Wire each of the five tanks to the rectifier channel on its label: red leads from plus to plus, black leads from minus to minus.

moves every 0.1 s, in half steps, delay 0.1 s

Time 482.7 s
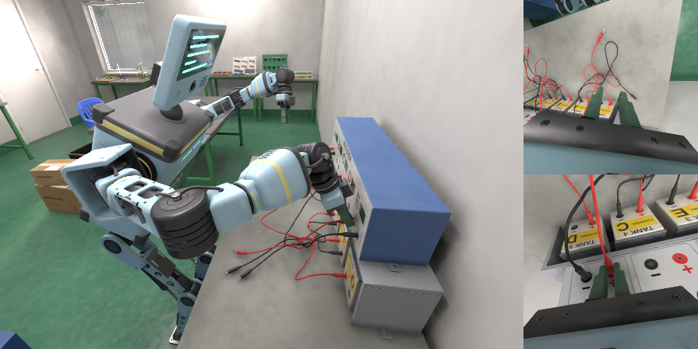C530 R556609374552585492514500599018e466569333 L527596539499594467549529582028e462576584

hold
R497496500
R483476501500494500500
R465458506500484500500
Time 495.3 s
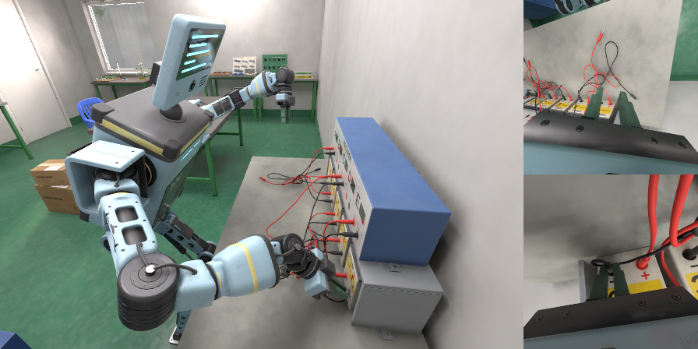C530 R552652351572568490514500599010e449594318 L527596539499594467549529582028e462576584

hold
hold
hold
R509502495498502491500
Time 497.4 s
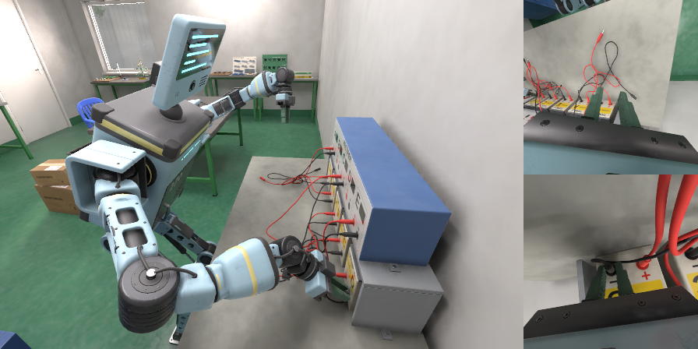C530 R553652351576564489514500599018e449596318 L527596539499594467549529582028e462576584

R496502498502500512500e506482500
R493500501502500514500
R494502502502500514500
R494502502502500514500
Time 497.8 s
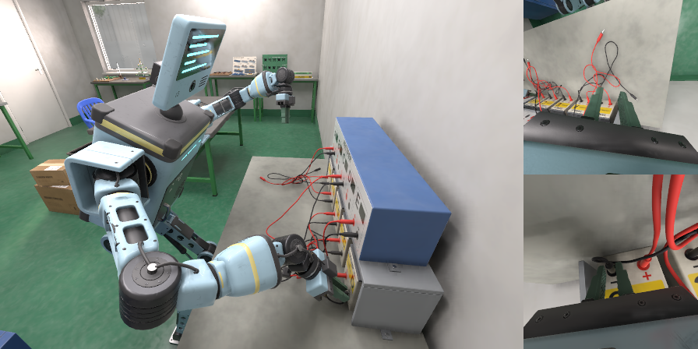C530 R552652351571570490514500599018e450593318 L527596539499594467549529582028e462576584

R493502501502500514500
R493502501503500516500
R493500501503500516500
R494500502502500514500
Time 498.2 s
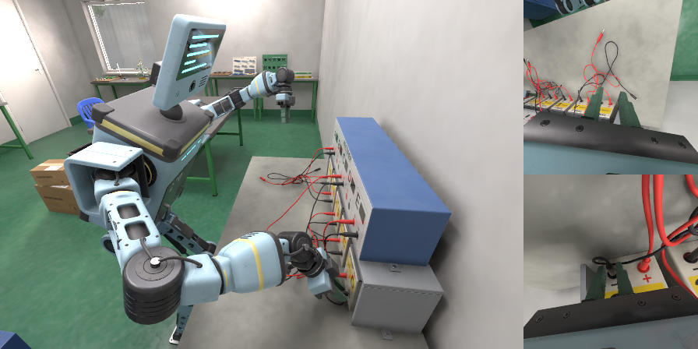C530 R551652351562578492514500599018e451591319 L527596539499594467549529582028e462576584

R493502501500500513500
hold
hold
hold
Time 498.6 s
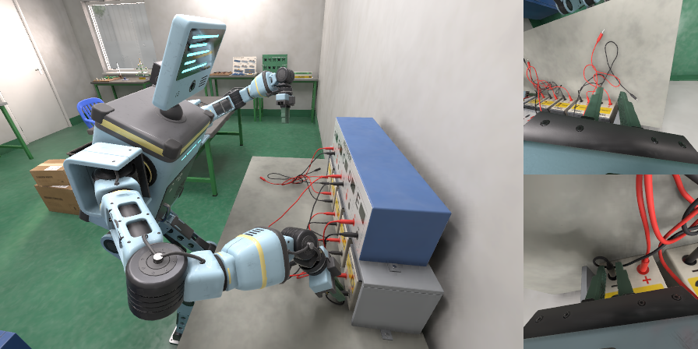C530 R550653351556582492514500599018e453590320 L527596539499594467549529582028e462576584

R500500500500500500481
hold
hold
hold
R502500499500500503500
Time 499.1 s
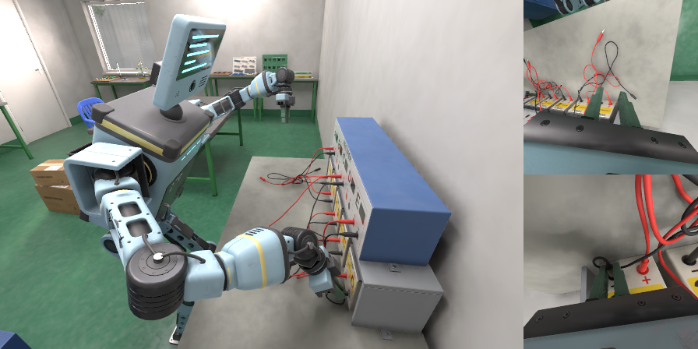C530 R550652351556582492514500599011e453590320 L527596539499594467549529582028e462576584

R500500500501500504500
R500498500501500504500
R500498500501500504500
R502498499500500506500
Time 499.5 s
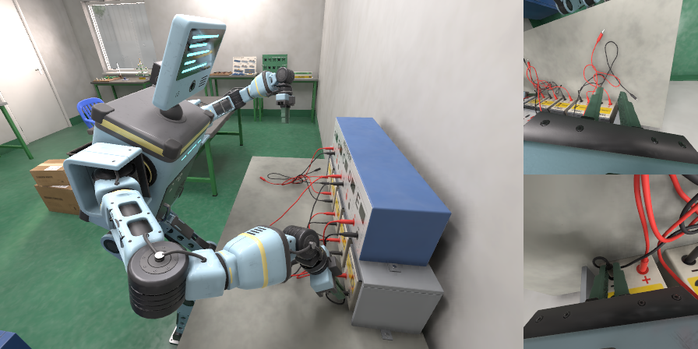C530 R550652351554584493514500599010e454590320 L527596539499594467549529582028e462576584

R502498499500500506500
R506498498501500504500
R513498497
R523498496
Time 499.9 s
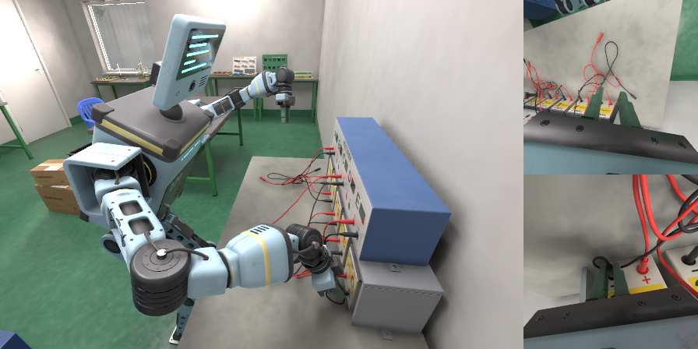C530 R550652351551585493513500599010e455589321 L527596539499594467549529582028e462576584

R532498494
R532498494e516494513
hold
hold
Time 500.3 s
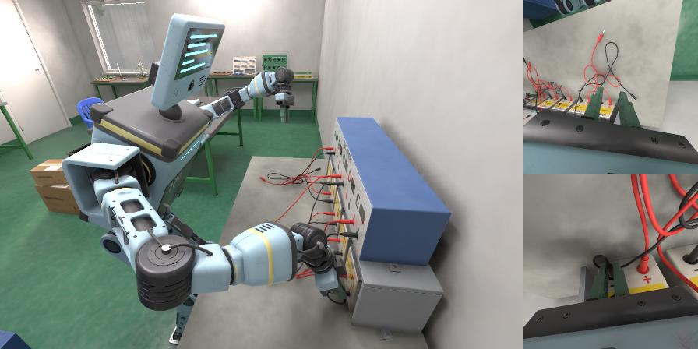C530 R551652351549587493514500599010e457589323 L526596539499594467549529582028e462576584

hold
R516496497
R506496498
R502496499
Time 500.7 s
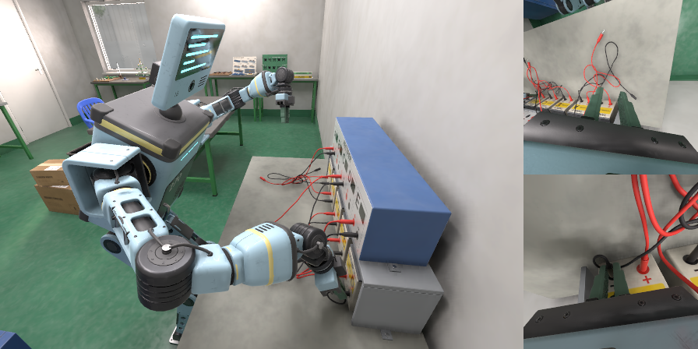C530 R551652351549587493514500599010e457588323 L527596539499594467549529582028e462576584

R500496500499500496517
R500496500
hold
hold
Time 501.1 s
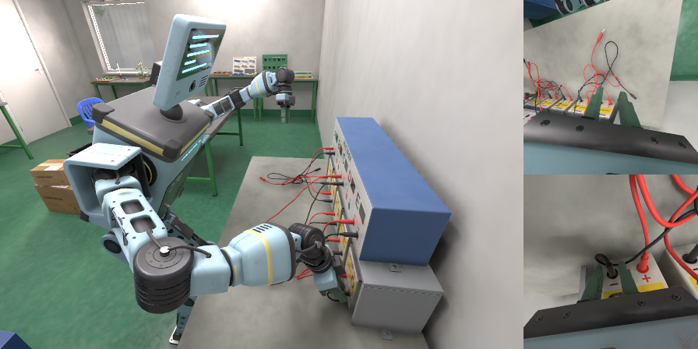C530 R551652351551586493514500599027e456588322 L527596539499594467549529582028e462576584

R496498501
R477480504500496500500
R457460508500488500500
R433438510500480500500
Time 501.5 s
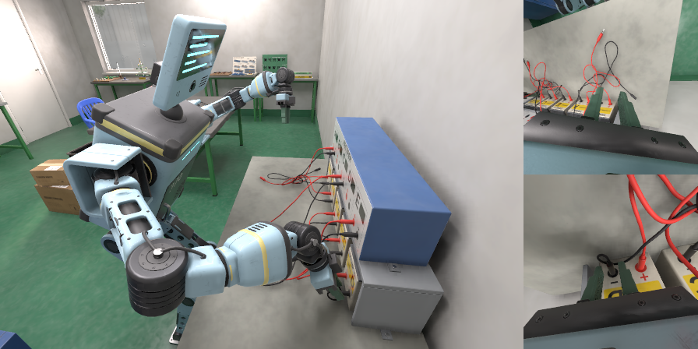C530 R547649352551586494511500599027e454588320 L527596539499594467549529582028e462576584

R412424514500474500500
R405416518500470500500e422464458
R403416519500466503500e418466462
R409430523500454503500e422480470
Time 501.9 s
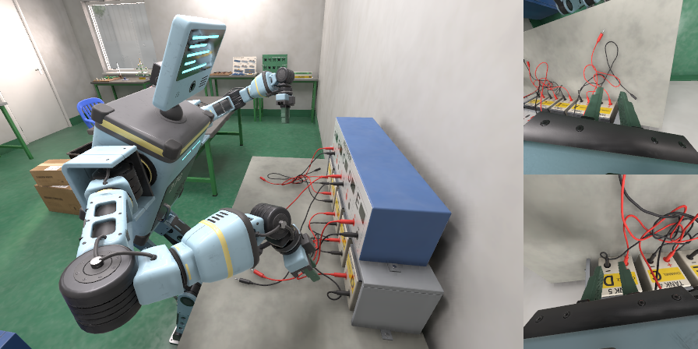C530 R528632355552585504491501600027e439581311 L527596539499594467549529582028e462577584

R418446528501440502500
R439478531501432502500
R461502531500428500500
R469514529500426500500
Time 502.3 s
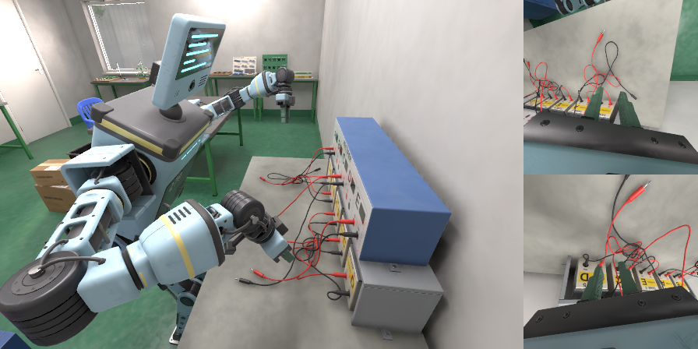C530 R513623361544586527448500585027e424579306 L527596539499594467549529582028e462576584

R471514528501428502500
R470514526500428500500
R470516526500426500500e524500506
R468514524500426500500
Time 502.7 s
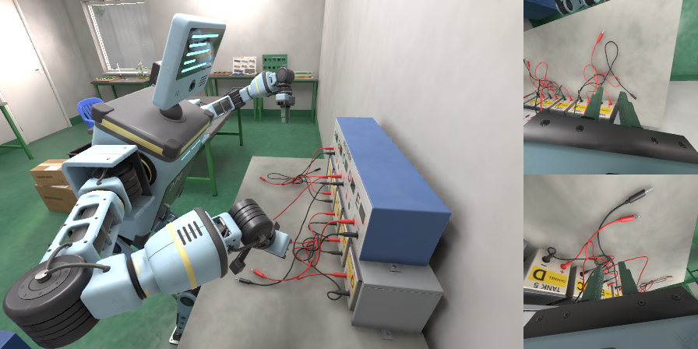C530 R507626366526586544414500551027e425581306 L527596539499594467549529582028e462576584

R467514523500426500500
R467514523500426500500
R467514520500428500500
R469514519500428500500e544502518
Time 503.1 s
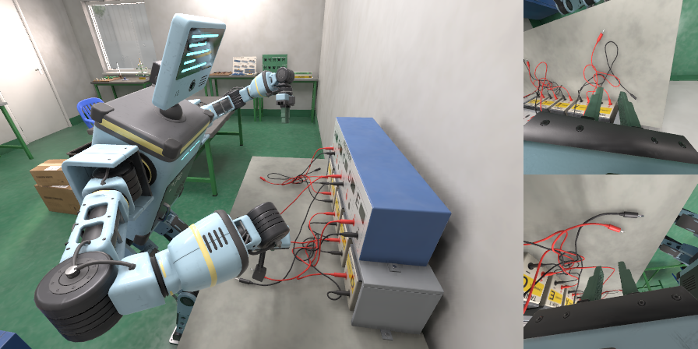C530 R499629372494586551401500490027e432582308 L527596539499594467549529582028e462576584

R467516517499428498500e547500521
R470518515499428498500e551504525
R476526512500430500500e549510527
R495550507500444500500e547516528
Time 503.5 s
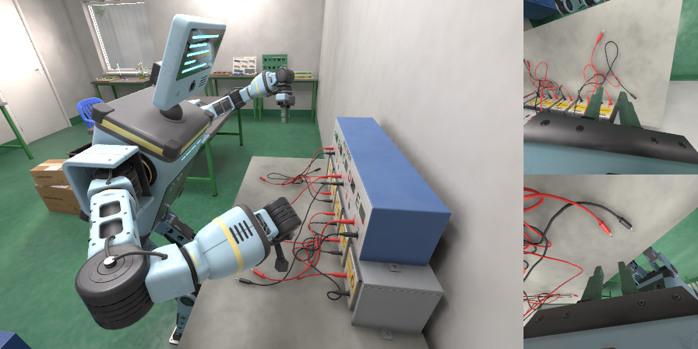C530 R492633376469586541421500439027e442583313 L527596539499594467549529582028e462576584

R511572501500460500500
R510562499500476500500
R504540499
R502522499499498498500
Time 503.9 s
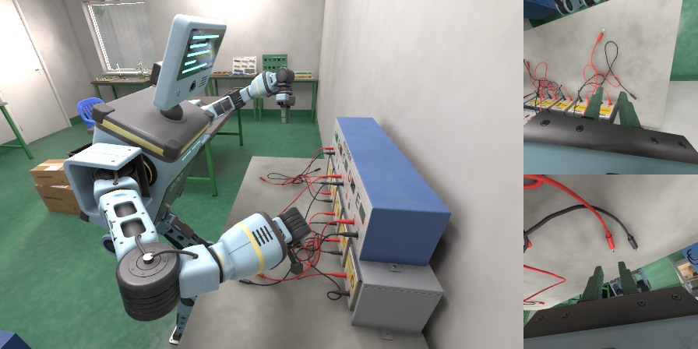C530 R493645376459585531439500420027e451588319 L527596539499594467549529582028e462576584

R499510498
R500502500500500500500
hold
hold
R503522492504500505496
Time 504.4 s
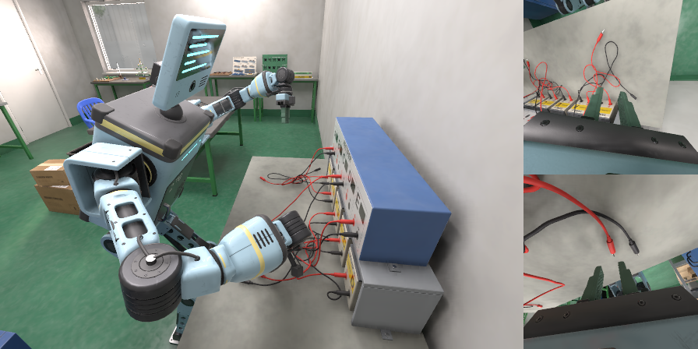C530 R493648376459586530440500420027e452589319 L527596539499594467549529582028e462576584

R507544484508498509500
R507550486506498508500
R503542495504500505500
R500526497501500502500
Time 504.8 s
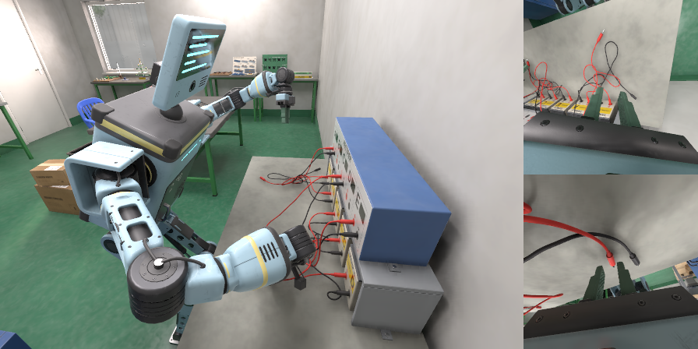C530 R494654374455583533441500419023e453594320 L527596539499594467549529582028e462576584

hold
hold
R500502500500500500476
hold
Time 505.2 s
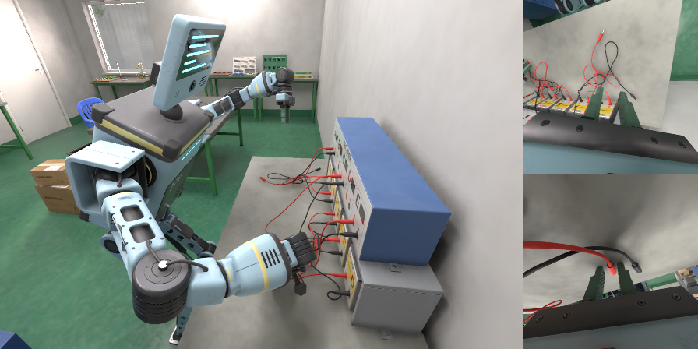C530 R494659374454582534441500419023e453595321 L527596539499594467549529582028e462576584

hold
hold
hold
hold
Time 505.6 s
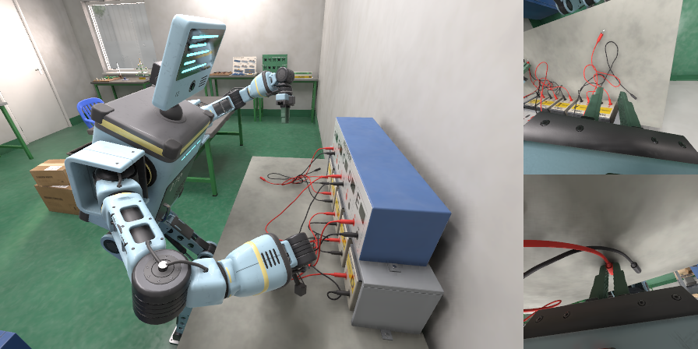C530 R494659373453582534441500419010e453595321 L527596539499594467549529582028e462576584

hold
R500472503499506498500e494480492
R497440503499512498500e483470483
R485408505500520500500e469460473
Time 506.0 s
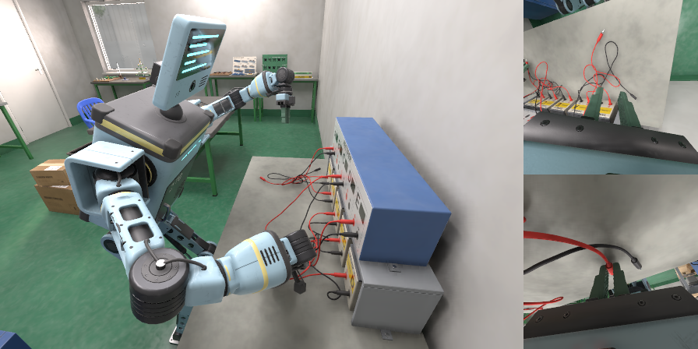C530 R494654374455582535439500421010e453594320 L527596539499594467549529582028e462576584

R475392511501530502500e456456467
R488400520500548500500
R506422529501564502500
R523442533501572502500
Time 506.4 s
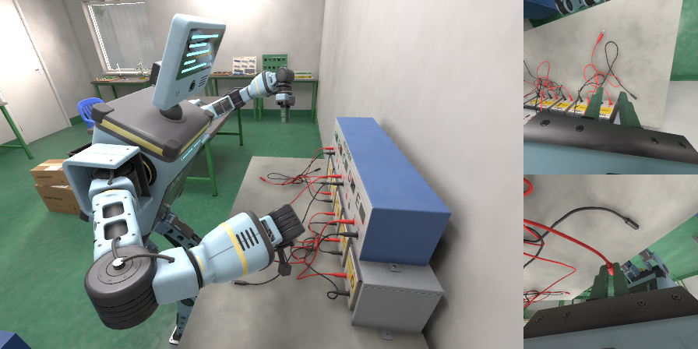C530 R491633377468583546418500443010e444585314 L527596539499594467549529582028e462576584

R533456532501574502500
R536460533502572499500e474482488
R536460530500572500500e479476491
R535458528501574502500e481474493
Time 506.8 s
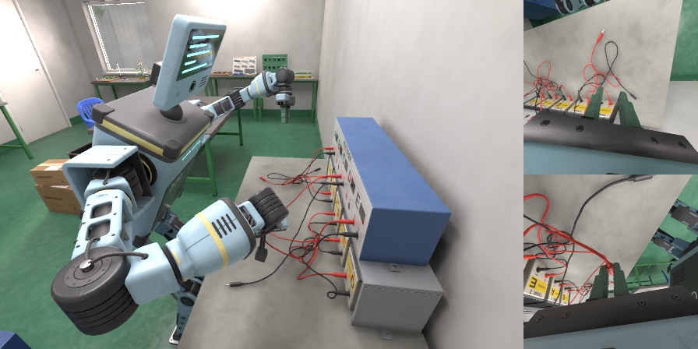C530 R498624384493582557401500488010e437581310 L527596539499594467549529582028e462576584

R533460527500574500500
R534462524500572500500
R534462524501570502500
R532460522501570502500
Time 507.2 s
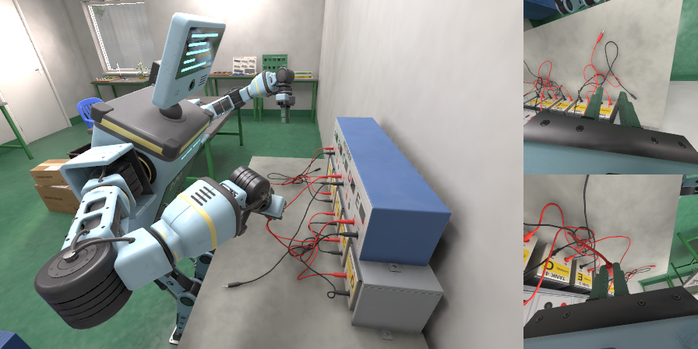C530 R506614390528582550412500548010e435576310 L527596539499594467549529582028e462576584

R531462521500570500500e528460518
R531462521500570500500
R531460521500572500500
R544464523500574500500
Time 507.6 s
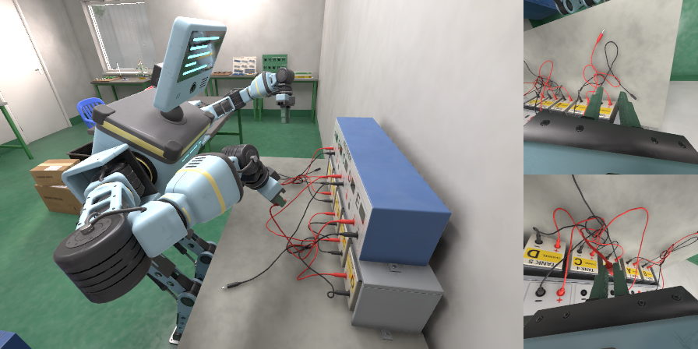C530 R513605395549582529449500586010e442568314 L527596539499594467549529582028e463577583

R560476527501574502500
R587494531503562500500
R606512535502548499500e586484592
R604534529500536500500e576502585
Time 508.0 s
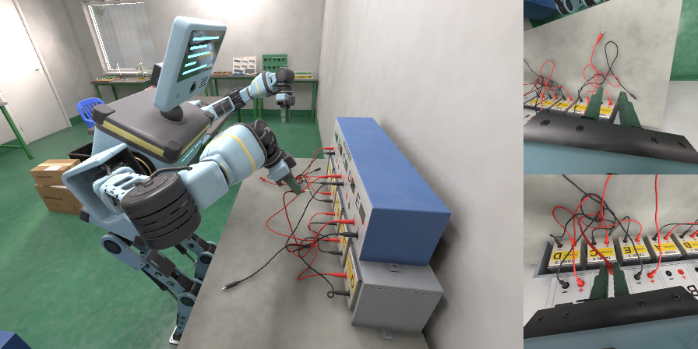C530 R529602401557582502496500600010e459559329 L527596539499594467549529582028e463577583

R591546520500528500500e558514571
R566538507500516500500
R541516499
R522502495502500499500
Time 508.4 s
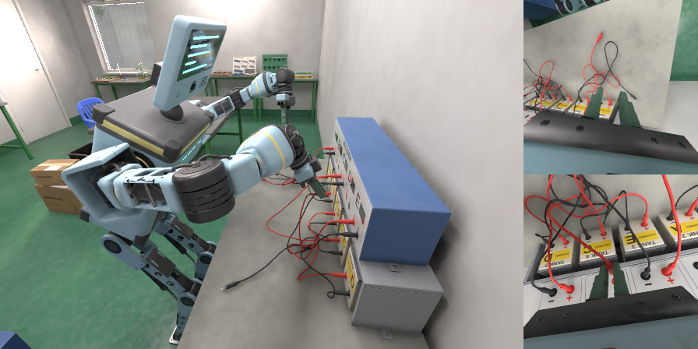C530 R547609405557582491514501599010e472561345 L527596539499594467549529582028e463577584

R510500497
hold
hold
hold
hold
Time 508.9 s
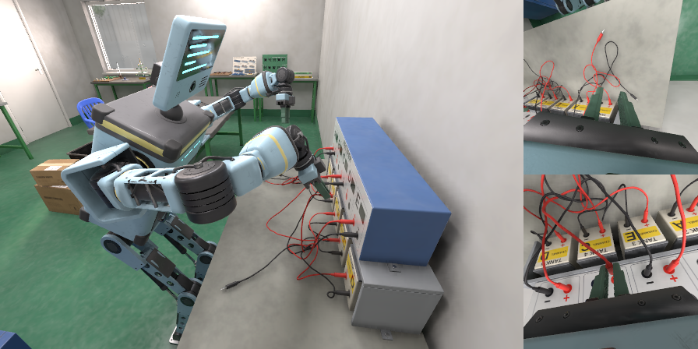C530 R549609404557582492514500599010e473562346 L527596539499594467549529582028e463577584

R517502499499500496500
R534502497499502490500
R531502497
R524500498500500497500
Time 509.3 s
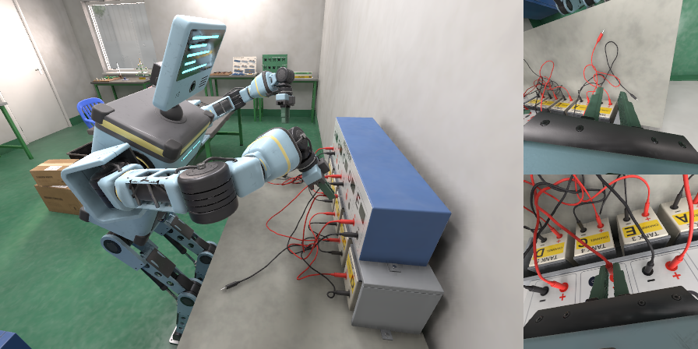C530 R552609404560580491514500599010e474563347 L527596539499594467549529582028e462577584

R521498497
R523498496
R526502496
R526502496
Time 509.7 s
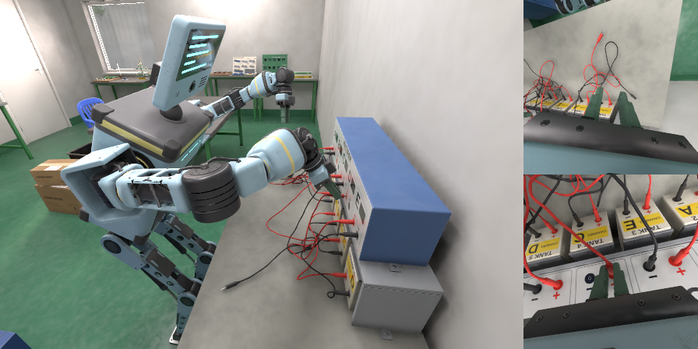C530 R558609403561579491514500599010e475564349 L527596539499594467549529582028e462577584

R529504497
R530504495e505496512
R530504495e502500506
Re504506505
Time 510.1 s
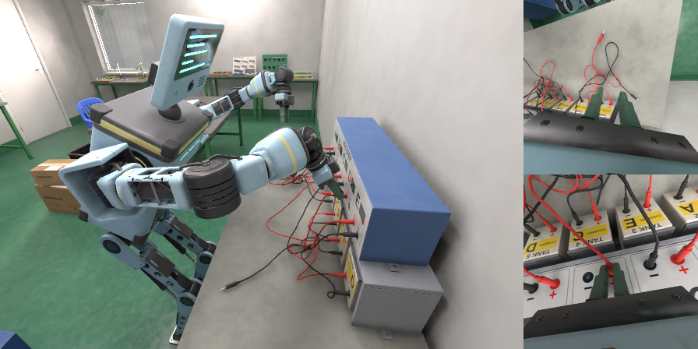C530 R559609403559580491514500599010e476564351 L526596539499594467549529582028e462576584

R529504494499500493500
hold
hold
R517502496
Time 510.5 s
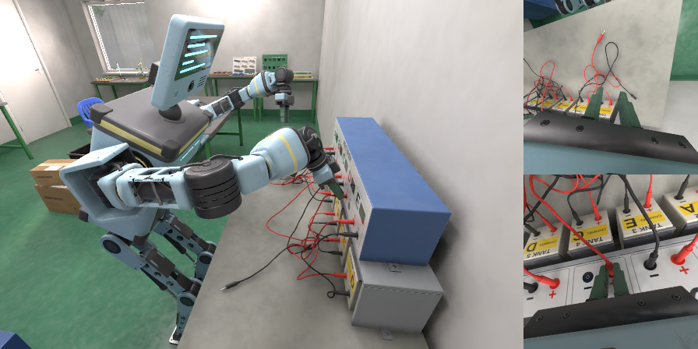C530 R559609403559580491514501599010e476564351 L526596539499594467549529582028e462577584

R506502498
R502502499
R500502500500500497518
hold
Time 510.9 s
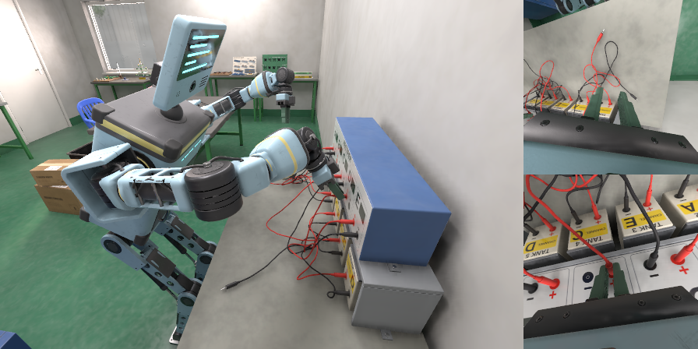C530 R559609403561579491514500599010e476564350 L527596539499594467549529582028e463577584

hold
hold
R496496501
R483476501500494500500
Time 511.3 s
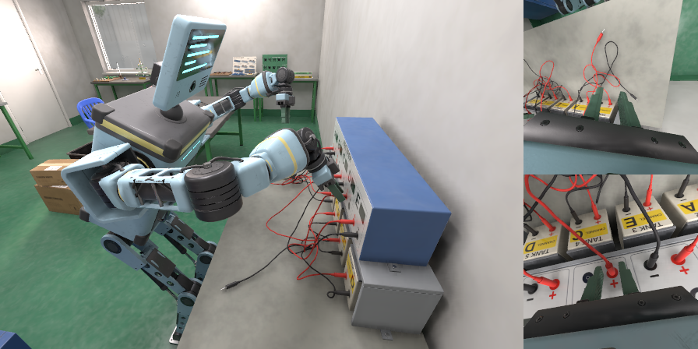C530 R559609403561579491514500599028e476564350 L527596539499594467549529582028e463577584

R467456505500482500500
R449458502500462500500e460480444
R436476496501442502500e450498427
R438500489501432502500e445518421
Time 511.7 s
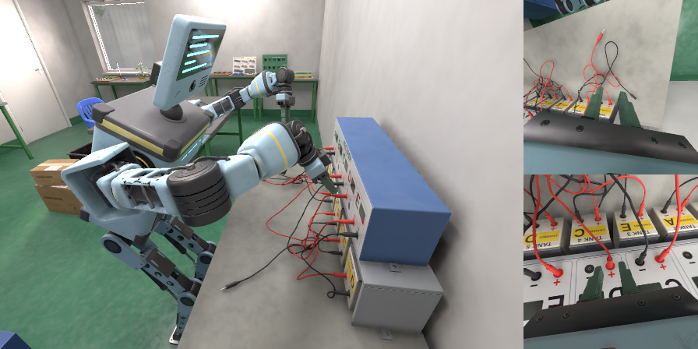C530 R550601404561579504493500600028e471561343 L527596539499594467549529582028e462576584

R444522487500428503500
R447530487500426503500
R446530486498426501500
R444530484498426501500
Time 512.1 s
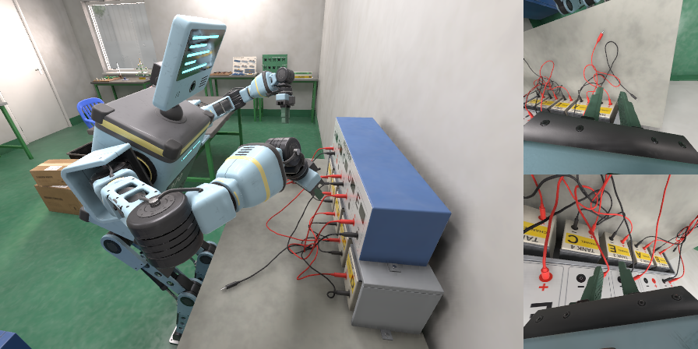C530 R538606401549580535442500582028e460567327 L527596539499594467549529582028e462577584

R443532483498426501500
R442532481498426501500e480534480
R442530481498426501500e487526488
R442530478497426500500e496524495
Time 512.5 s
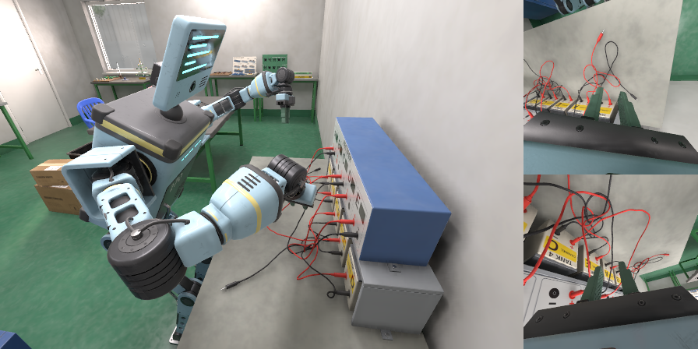C530 R525613397522581554408499538028e453576320 L527596539499594467549529582028e462577584

R441532477497426500500e499520498
R442532476497428500500
R442530476497428500500
R441532474497426500500
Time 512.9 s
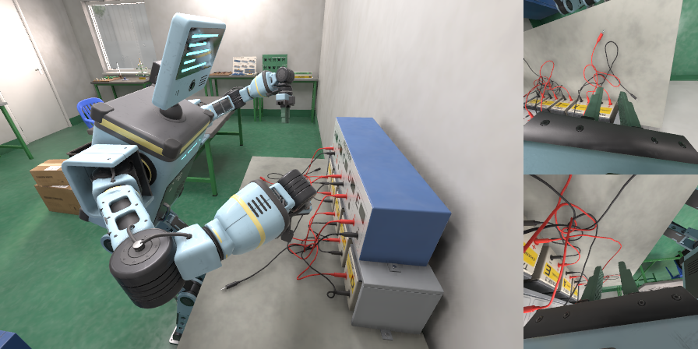C530 R512619392490582557401500484028e453581319 L527596539499594467549529582028e462576584

R443530470497426497500
R443530470497428497500e508510506
R444530469497428497500e508506506
R446530467499426498500e508508506
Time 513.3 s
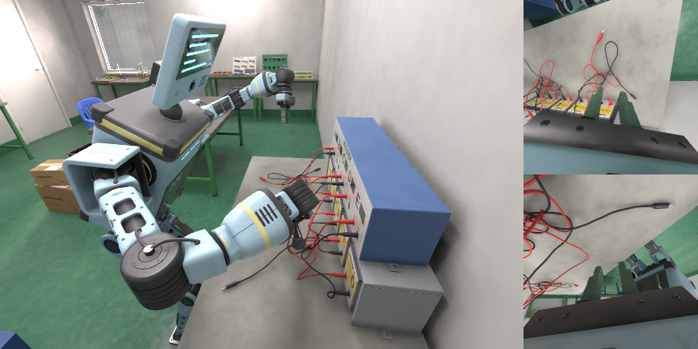C530 R499626385463583542425500434028e454585321 L527596539499594467549529582028e462576584

R447530469499426498500e508506506
R449530468497428497500e507504505
R450530466497428497500e500498500
R450530466499428498500e499482498
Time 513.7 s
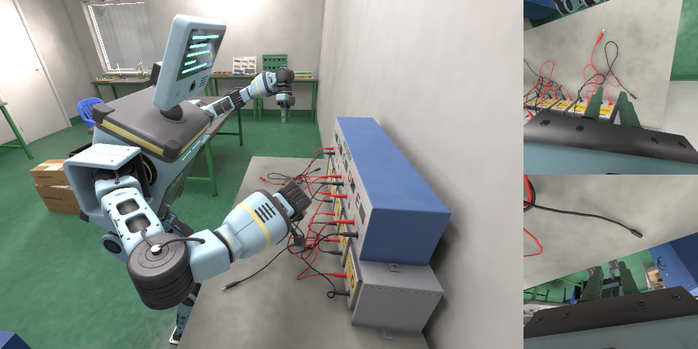C530 R487633378448584515472500404028e456586322 L527596539499594467549529582028e462576584

R453530467500428497500e499470498
R456534467500430497500e493470495
R460536468500434497500e492486494
R471540478502448499500e496504495
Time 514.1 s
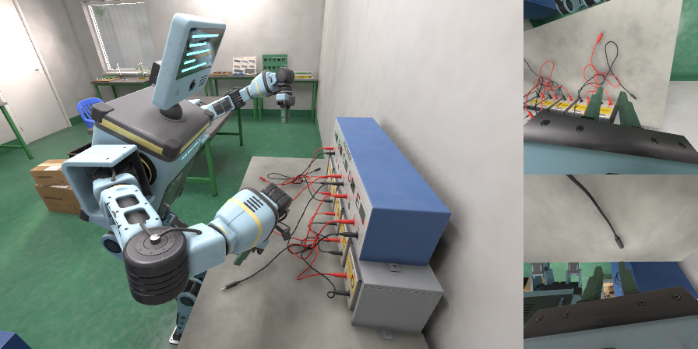C530 R477640371450585486526500404028e455581321 L527596539499594467549529582028e462576584

R481542487500466500500
R495528494500484497500
R499516498
R500508500500500500500
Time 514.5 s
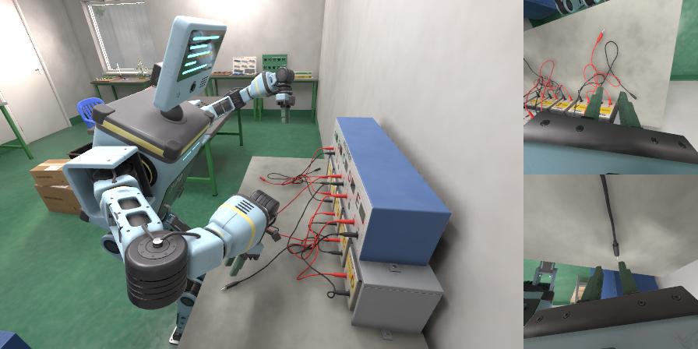C530 R473647368455586476547500412028e454583321 L527596539499594467549529582028e463577583

hold
hold
hold
R498512486500504500500
R498524473500508500500
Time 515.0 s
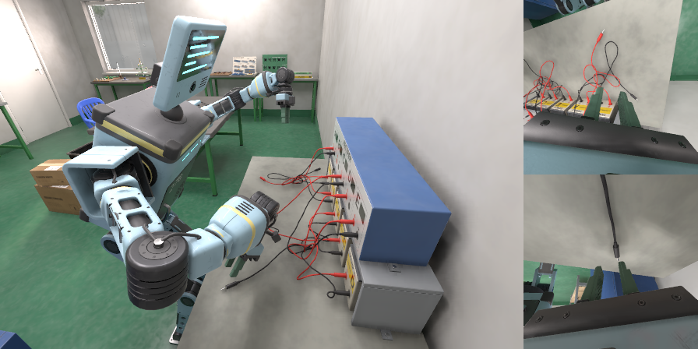C530 R473648368454586476547500412028e455583321 L527596539499594467549529582028e463577584

R499534477
R501538489500502500500
R500536497
R500528500
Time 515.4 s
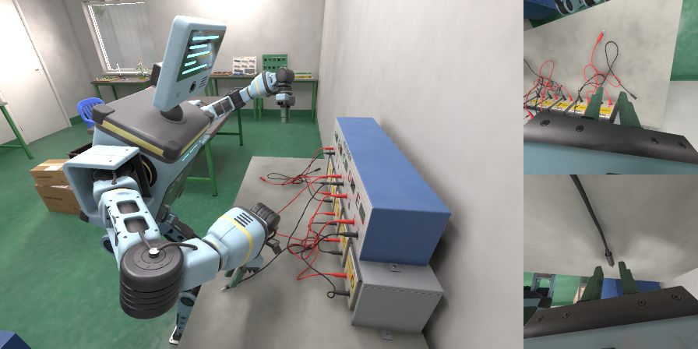C530 R473655364453586478544500410028e452587319 L527596539499594467549529582028e463577583

R500516500
R500506500
hold
R500502500500500500472
